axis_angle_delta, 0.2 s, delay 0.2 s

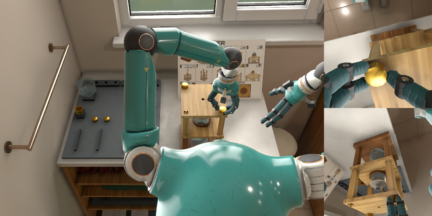R 328 -171 1133, 14 53 -84, -97 24 0, 126, tips 0 -75 146, 12 74 147, -12 74 147. L 332 -7 1108, 2 0 -100, 20 98 0, 20, tips 0 18 145, 12 -19 147, -12 -18 147. Base. Camera -471 95 1971, 67 10 -74, 11 -99 -4

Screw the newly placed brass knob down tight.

right position: 0.0 0.0 0.0
left position: 0.1 -0.1 0.0; rotation: 0.00 0.00 -1.00 42.1; gripper: 0.5; thumb: 0.0 -0.9 -0.3; index: 0.0 0.9 -0.2; middle: 0.0 0.7 -0.2
base: 0.0 0.0 0.0
